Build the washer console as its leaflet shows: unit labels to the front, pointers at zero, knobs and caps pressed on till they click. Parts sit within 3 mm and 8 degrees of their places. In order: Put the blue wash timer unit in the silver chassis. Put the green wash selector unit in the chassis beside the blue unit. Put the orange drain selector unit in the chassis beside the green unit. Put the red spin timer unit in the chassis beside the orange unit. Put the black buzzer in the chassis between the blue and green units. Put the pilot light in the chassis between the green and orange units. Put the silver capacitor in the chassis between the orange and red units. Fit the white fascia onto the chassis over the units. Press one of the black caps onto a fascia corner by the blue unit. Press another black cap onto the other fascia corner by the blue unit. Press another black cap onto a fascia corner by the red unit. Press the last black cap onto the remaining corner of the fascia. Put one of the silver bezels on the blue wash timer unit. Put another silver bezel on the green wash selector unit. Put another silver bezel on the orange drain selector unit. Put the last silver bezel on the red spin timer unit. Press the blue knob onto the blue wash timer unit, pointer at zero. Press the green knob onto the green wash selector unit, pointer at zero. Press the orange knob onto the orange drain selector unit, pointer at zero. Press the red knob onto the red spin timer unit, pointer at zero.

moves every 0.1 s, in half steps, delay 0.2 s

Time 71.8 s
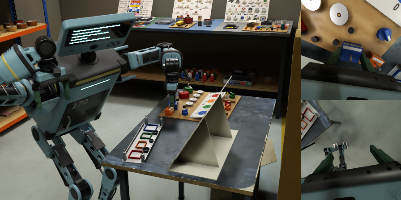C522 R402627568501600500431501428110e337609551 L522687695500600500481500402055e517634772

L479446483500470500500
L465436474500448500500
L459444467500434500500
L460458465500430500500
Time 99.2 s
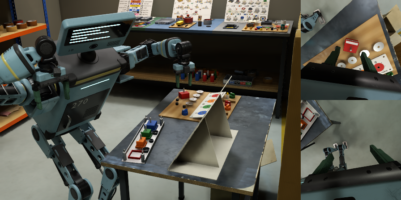C522 R402627568501600500431501428110e336609551 L541674731500600499595500531062e493634790

L500530500
L500540500
L500542500
L500536500
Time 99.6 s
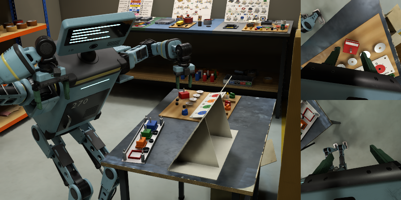C522 R402627568501600500431501428110e336609551 L541678731500600499595500532062e493633791

L500526500
L500516500501500498500
L500508500
hold
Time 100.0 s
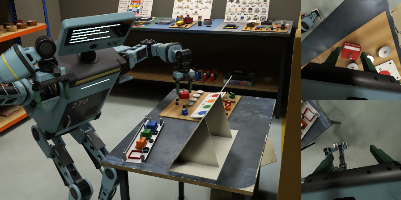C522 R402627568501600500431501428110e336609551 L541686731500600499595500532062e492633791

hold
L500500500500500500460
L500500500500500500460
L500500500500500500460
L500500500500500500460
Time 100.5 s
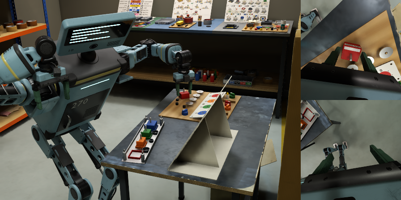C522 R402627568501600500431501428110e336609551 L541687731501600500595499531061e492633791

L501498498500500500490e503508497
L497486490500500500490
L493472478500496500490
L488464448500490500500
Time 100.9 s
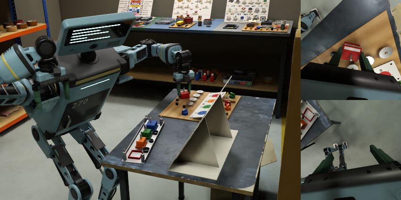C522 R402627568501600500431501428110e336609551 L541687731501600500595499531049e492633791

L479466419500486500500
L474470405500484500500
L471474401499484502500
L469478401499482502500
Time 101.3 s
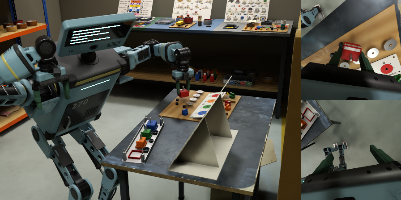C522 R402626568501600500431501428110e337609551 L538680720501600500593499538049e499633787

L468480400500482500500
L468482400500482500500
L467482402500482500500e569490415
L466484404498482499500e561484408
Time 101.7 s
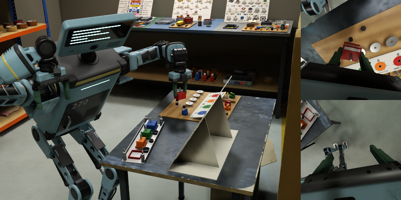C522 R402627568501600500431500428110e337609551 L532675699501600500587499549049e516633773

L465484401498482499500e555484406
L462486402500482500500
L461486401500482500500
L461488401498482499500
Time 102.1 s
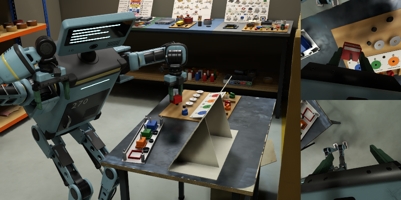C522 R402627568501600500431500428110e336609551 L524672677501600500580500561049e530630753

L460490403497482501500
L460490403499482502500e514480392
L459492405500482500500
L457492404498484499500
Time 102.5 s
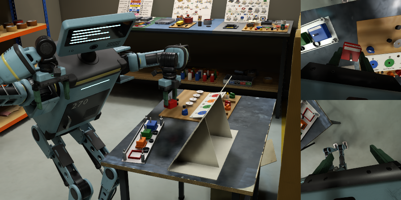C522 R402627568501600500431500428110e336609551 L516669656500600500571500571049e537628729

L455494406498484499500
L455494406500482500500
L453498405500482500500
L452500407498482499500e469486402
